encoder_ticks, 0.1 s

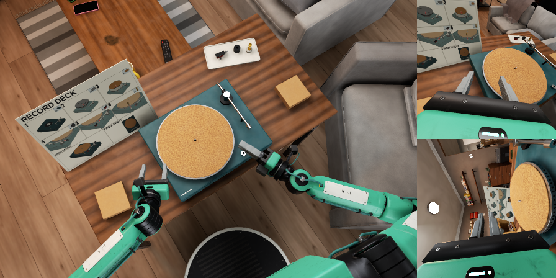R joints -11 50 -30 128 -55 -19 0, 489 -196 259, 89 46 -4, -3 -2 -100, 12. L joints 43 44 -76 119 2 -53 -116, 569 95 200, 76 -36 -54, -43 -90 0, 60. Torso joints 779. Base. Camera 293 36 1247, 26 -14 -96, -46 -89 0
1928,2619,1712,3501,1420,1836,2051,12,2534,2550,1180,3401,2074,1450,729,60,779,0,0,2048

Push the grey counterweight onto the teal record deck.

1928,2619,1712,3501,1420,1836,2052,12,2533,2550,1180,3401,2073,1449,729,60,779,19,-46,2079
